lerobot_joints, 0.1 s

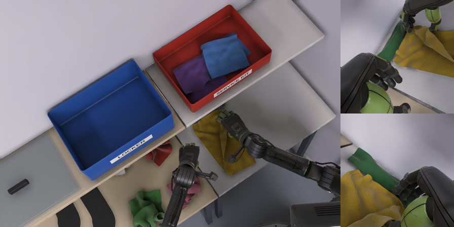R joints 21 11 -34 85 -21 -42 46, 604 -94 48, 47 2 -88, 88 6 47, 46, tips 15 16 125, 21 77 126, 4 77 125, -12 78 122, -27 80 110. L joints 56 38 -73 93 52 -44 16, 542 90 90, 8 -7 -99, -76 65 -10, 37, tips 15 -21 124, 21 -72 125, 4 -73 125, -13 -73 122, -28 -75 109. Torso joints 467. Base. Camera 50 321 1932, 36 -13 -92, -55 -83 -10
{"right_j1.pos": 20.8, "right_j2.pos": 11.2, "right_j3.pos": -34.1, "right_j4.pos": 84.9, "right_j5.pos": -20.8, "right_j6.pos": -42.0, "right_j7.pos": 45.9, "right_grip.pos": 48, "right_thumb_x.pos": 15.2, "right_thumb_y.pos": 16.5, "right_thumb_z.pos": 124.7, "right_index_x.pos": 21.1, "right_index_y.pos": 77.0, "right_index_z.pos": 125.6, "right_middle_x.pos": 4.1, "right_middle_y.pos": 77.2, "right_middle_z.pos": 125.1, "right_ring_x.pos": -12.5, "right_ring_y.pos": 77.5, "right_ring_z.pos": 121.8, "right_little_x.pos": -27.0, "right_little_y.pos": 79.9, "right_little_z.pos": 109.6, "left_j1.pos": 56.0, "left_j2.pos": 38.0, "left_j3.pos": -73.1, "left_j4.pos": 92.8, "left_j5.pos": 52.4, "left_j6.pos": -44.2, "left_j7.pos": 16.2, "left_grip.pos": 38, "left_thumb_x.pos": 15.0, "left_thumb_y.pos": -20.8, "left_thumb_z.pos": 123.9, "left_index_x.pos": 20.9, "left_index_y.pos": -72.2, "left_index_z.pos": 124.9, "left_middle_x.pos": 4.1, "left_middle_y.pos": -72.8, "left_middle_z.pos": 125.2, "left_ring_x.pos": -12.6, "left_ring_y.pos": -73.0, "left_ring_z.pos": 121.5, "left_little_x.pos": -27.6, "left_little_y.pos": -75.4, "left_little_z.pos": 109.3, "t1.pos": 467.4, "forward.pos": 0.0, "left.pos": 0.0, "turn_left.pos": 0.0}

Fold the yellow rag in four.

{"right_j1.pos": 20.2, "right_j2.pos": 11.3, "right_j3.pos": -34.1, "right_j4.pos": 85.5, "right_j5.pos": -21.1, "right_j6.pos": -42.0, "right_j7.pos": 46.0, "right_grip.pos": 38, "right_thumb_x.pos": 15.2, "right_thumb_y.pos": 20.7, "right_thumb_z.pos": 124.7, "right_index_x.pos": 21.2, "right_index_y.pos": 72.9, "right_index_z.pos": 125.5, "right_middle_x.pos": 4.0, "right_middle_y.pos": 73.0, "right_middle_z.pos": 125.1, "right_ring_x.pos": -12.5, "right_ring_y.pos": 73.3, "right_ring_z.pos": 121.8, "right_little_x.pos": -27.1, "right_little_y.pos": 77.4, "right_little_z.pos": 109.6, "left_j1.pos": 56.0, "left_j2.pos": 38.0, "left_j3.pos": -73.1, "left_j4.pos": 92.8, "left_j5.pos": 52.4, "left_j6.pos": -44.2, "left_j7.pos": 16.3, "left_grip.pos": 38, "left_thumb_x.pos": 15.1, "left_thumb_y.pos": -20.6, "left_thumb_z.pos": 123.9, "left_index_x.pos": 20.9, "left_index_y.pos": -72.2, "left_index_z.pos": 124.8, "left_middle_x.pos": 4.1, "left_middle_y.pos": -72.9, "left_middle_z.pos": 125.2, "left_ring_x.pos": -12.7, "left_ring_y.pos": -73.4, "left_ring_z.pos": 121.6, "left_little_x.pos": -27.1, "left_little_y.pos": -76.1, "left_little_z.pos": 109.0, "t1.pos": 467.4, "forward.pos": 0.1, "left.pos": 0.0, "turn_left.pos": 0.0}
